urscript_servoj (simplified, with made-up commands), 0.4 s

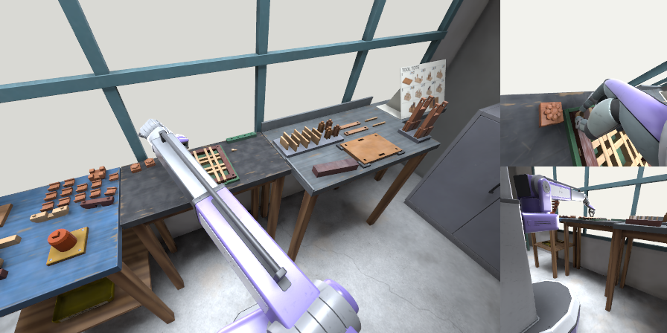R joints -16 95 271 -32 -77 63, 861 135 862, 0 0 -100, 71 -71 0, 0, tips 15 37 121, 16 63 122, 7 32 72, -8 28 65, -17 31 57. Torso joints 501. Base. Camera 33 138 1487, 67 -30 -68, -41 -91 0
servoj([-0.2730, 1.6543, 0.271, -0.5670, -1.3427, 1.0997])
rq_move(255)
set_thumb([0.015, 0.037, 0.121])
set_index([0.016, 0.063, 0.122])
set_middle([0.007, 0.032, 0.072])
set_ring([-0.008, 0.028, 0.065])
set_little([-0.017, 0.031, 0.057])
set_torso([0.501])
set_base([0.000, 0.000, 0.0000])

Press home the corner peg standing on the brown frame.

servoj([-0.2727, 1.6570, 0.272, -0.5663, -1.3446, 1.0979])
set_thumb([0.016, 0.046, 0.117])
set_index([0.017, 0.055, 0.120])
set_middle([0.007, 0.032, 0.071])
set_ring([-0.008, 0.029, 0.063])
set_little([-0.016, 0.031, 0.058])
set_base([0.000, 0.000, 0.0001])
